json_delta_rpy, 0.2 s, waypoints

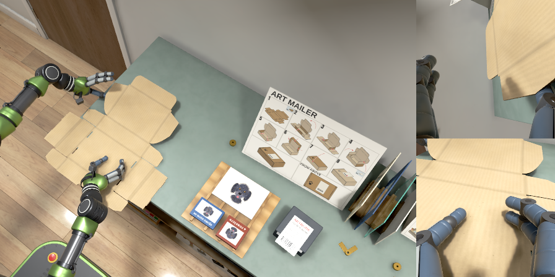R 578 -30 820, 92 16 -36, 23 -96 16, 54, tips 0 -36 145, 12 35 146, -12 35 146. L 801 150 892, 59 -80 -10, -6 8 -99, 126, tips 0 77 145, 12 -74 146, -12 -74 147. Base. Camera 306 -663 2207, 36 26 -90, 58 -82 0

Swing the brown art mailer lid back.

{"right": {"position": {"x": -0.6, "y": -0.3, "z": -11.8}, "rotation": {"roll": 0.0, "pitch": 0.4, "yaw": 0.3}, "grip": 0.44, "thumb": {"thumb_x": 0.0, "thumb_y": -1.0, "thumb_z": 0.3}, "index": {"index_x": 0.0, "index_y": 0.3, "index_z": 0.1}, "middle": {"middle_x": 0.0, "middle_y": -0.2, "middle_z": 0.1}}, "left": {"position": {"x": 0.3, "y": 0.1, "z": 0.5}, "thumb": {"thumb_x": 0.0, "thumb_y": -1.7, "thumb_z": 1.1}, "index": {"index_x": 0.0, "index_y": 0.2, "index_z": 0.3}, "middle": {"middle_x": 0.0, "middle_y": 0.1, "middle_z": 0.1}}, "base": {"forward": 0.1, "left": 0.0, "turn_left": 0.0}}
